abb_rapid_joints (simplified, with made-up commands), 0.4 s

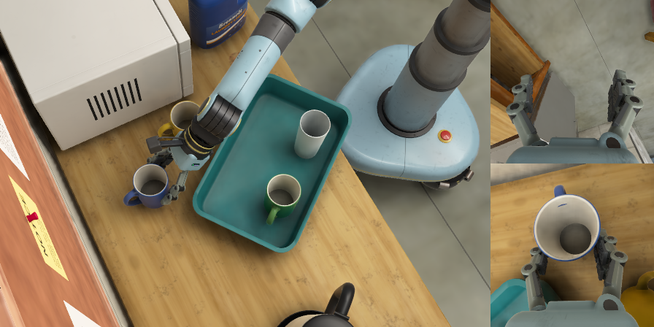R joints 32 32 38 4 -40 -131, 553 -681 820, 40 -49 -77, -85 -51 -12, 66. L joints 26 0 89 0 -114 0, 501 241 916, 0 0 -100, 0 100 0, 104. Torso joints 537. Camera 946 -512 2028, -36 0 -93, -12 99 5
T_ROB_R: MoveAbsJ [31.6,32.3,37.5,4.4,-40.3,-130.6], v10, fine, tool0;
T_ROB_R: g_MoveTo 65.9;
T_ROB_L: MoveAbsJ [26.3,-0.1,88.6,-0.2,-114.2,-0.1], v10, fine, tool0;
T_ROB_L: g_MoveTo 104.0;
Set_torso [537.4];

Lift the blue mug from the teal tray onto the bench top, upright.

T_ROB_R: MoveAbsJ [31.6,32.3,37.4,4.5,-40.2,-130.7], v10, fine, tool0;
T_ROB_R: g_MoveTo 79.4;
